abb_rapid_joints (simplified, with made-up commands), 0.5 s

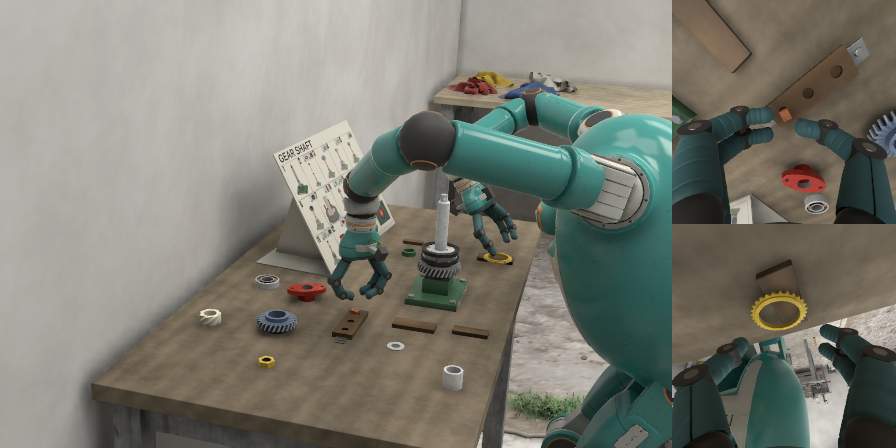R joints 86 81 -75 122 -64 87 -16, 285 -245 53, -57 9 -82, -28 -96 9, 79, tips 0 -49 145, 12 47 146, -12 47 146. L joints 125 61 -115 102 -75 59 105, 507 187 46, -1 1 -100, 67 74 0, 21, tips 0 20 129, 12 -18 130, -12 -18 130. Torso joints 409. Camera 60 1807 766, 28 -91 -32, -95 -30 3
T_ROB_R: MoveAbsJ [85.6,81.2,-75.5,121.9,-64.2,87.2,-15.6], v10, fine, tool0;
T_ROB_R: g_MoveTo 78.8;
T_ROB_R: Set_thumb [0.0,-48.8,145.3];
T_ROB_R: Set_index [11.5,46.8,146.1];
T_ROB_R: Set_middle [-11.5,47.4,146.5];
T_ROB_L: MoveAbsJ [125.0,61.0,-115.1,101.7,-74.9,59.2,105.5], v10, fine, tool0;
T_ROB_L: g_MoveTo 20.6;
T_ROB_L: Set_thumb [0.0,19.7,129.4];
T_ROB_L: Set_index [11.5,-18.1,130.5];
T_ROB_L: Set_middle [-11.5,-17.9,130.3];
Set_torso [409.5];

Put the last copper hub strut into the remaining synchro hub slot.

T_ROB_R: g_MoveTo 79.2;
T_ROB_R: Set_thumb [0.0,-48.5,145.3];
T_ROB_R: Set_index [11.5,47.2,146.1];
T_ROB_R: Set_middle [-11.5,47.0,146.5];
T_ROB_L: MoveAbsJ [121.3,59.2,-116.0,100.9,-78.1,55.7,106.5], v80, fine, tool0;
T_ROB_L: g_MoveTo 15.3;
T_ROB_L: Set_thumb [0.0,15.7,128.1];
T_ROB_L: Set_index [11.5,-14.8,129.4];
T_ROB_L: Set_middle [-11.5,-15.1,129.1];
